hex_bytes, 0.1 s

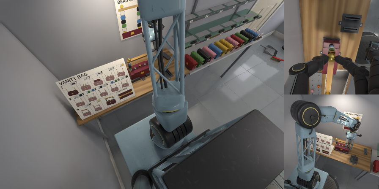R 58 568 719, 0 100 0, 52 0 -86, 17, tips 0 -21 176, 30 98 175, 0 19 177, -30 95 176. Camera 799, 0 86 51, 100 0 0

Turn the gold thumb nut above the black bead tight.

8008017FA8008006ADE2D80080080080080080080080F7F6800800800
